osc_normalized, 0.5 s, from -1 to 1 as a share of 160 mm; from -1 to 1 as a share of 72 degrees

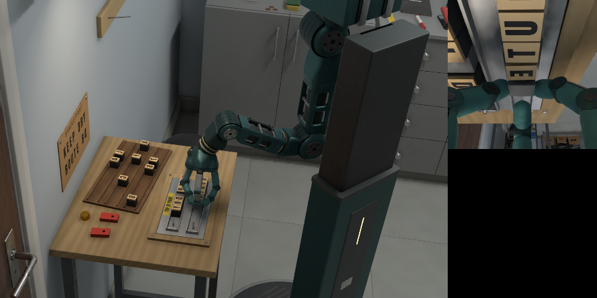R 157 317 49, -32 31 -90, -93 -31 22, 19, tips 0 -23 152, 18 11 152, -9 5 147. Base. Camera -946 1174 1239, 62 -53 -58, -61 -79 7

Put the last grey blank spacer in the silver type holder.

[0.018, -0.017, -0.056, 0.001, 0.000, -0.004, 0.95, 0.000, -0.035, 0.012, 0.045, 0.022, 0.018, 0.000, 0.000, 0.000, 0.000, 0.000, 0.000]
